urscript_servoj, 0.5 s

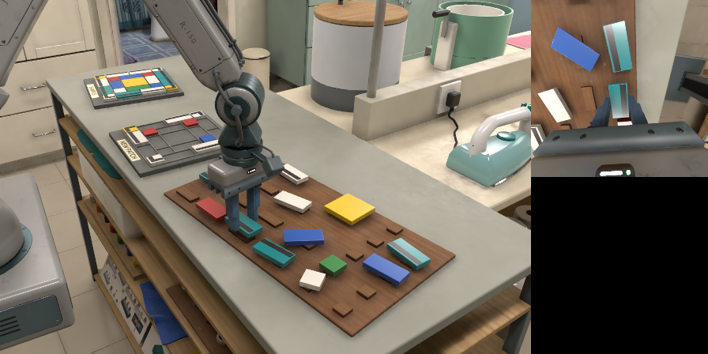R joints -15 33 -28 122 29 32 43, 477 -58 39, 0 0 -100, -98 -22 0, 31. Torso joints 533. Base. Camera 158 -732 561, 41 76 -51, 88 -48 0
servoj([-0.2665, 0.5773, -0.4880, 2.1249, 0.5067, 0.5566, 0.7546])
rq_move(182)
set_torso([0.533])
set_base([0.000, 0.000, 0.0000])

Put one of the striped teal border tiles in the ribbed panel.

servoj([-0.3985, 0.5005, -0.4673, 2.1347, 0.3976, 0.5923, 0.7334])
rq_move(255)
set_base([0.000, 0.000, -0.0002])
